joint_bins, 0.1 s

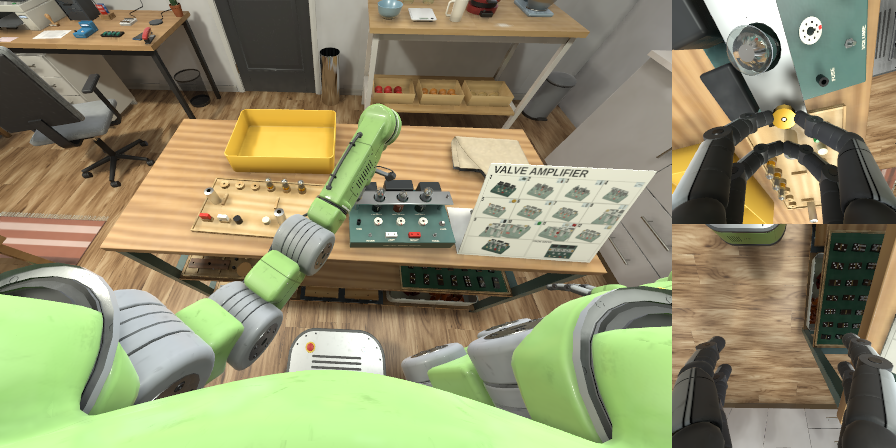R joints 71 -13 76 53 113 156 40, 217 -594 868, 0 0 -100, 100 3 0, 126, tips 18 -74 147, 18 74 147, -18 74 147, -18 -74 147. L joints -30 26 50 37 104 154 122, 560 -36 913, 5 17 -98, -95 32 0, 20, tips 19 17 146, 18 -18 146, -18 -5 141, -18 5 142. Torso joints 643. Base. Camera 100 0 1474, 52 2 -86, 4 -100 0

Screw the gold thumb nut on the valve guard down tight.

128 128 128 128 128 128 128 255 128 128 128 128 128 128 128 128 128 128 128 128 128 126 130 129 131 124 117 9 127 129 130 128 127 130 128 126 130 128 129 131 128 128 128 128
